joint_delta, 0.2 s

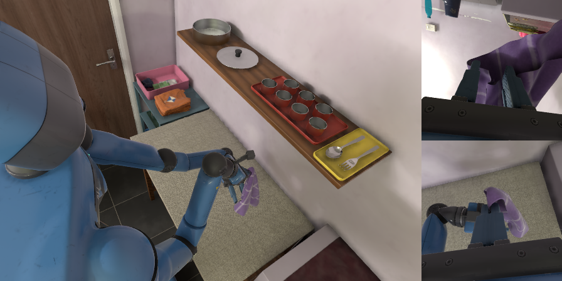R joints -28 25 127 -20 -111 -163, 558 -44 400, 69 1 -73, -5 -100 -5, 2. L joints -6 40 34 81 -99 -107, 568 -57 211, -30 -95 -11, 95 -30 0, 36. Torso joints 746. Base. Camera 127 -370 1147, 41 52 -75, 83 -55 7

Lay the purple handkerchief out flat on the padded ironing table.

R500500500500500500498 L499501497500501499497 B500500500
